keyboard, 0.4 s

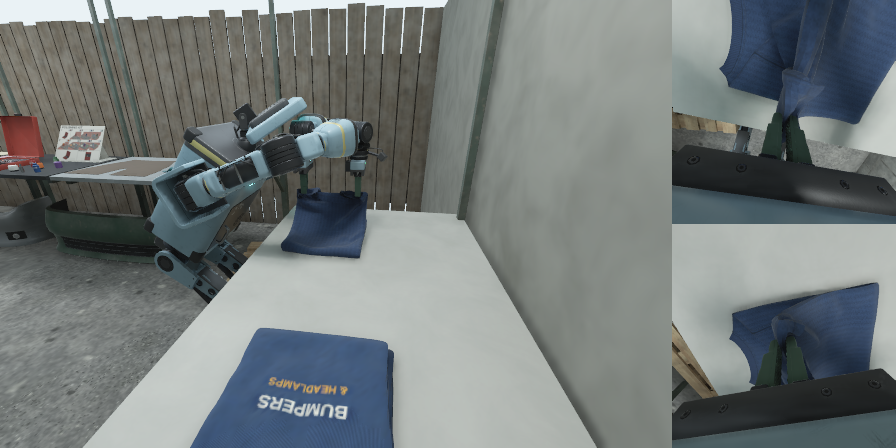R 78 320 1036, 0 100 -1, -15 -1 -99, 9. L -117 318 1067, -1 100 1, -16 0 -99, 7. Base. Camera 481, 0 39 92, 100 0 0

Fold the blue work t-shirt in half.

R> x2 L> x2 B 0 3 0.0
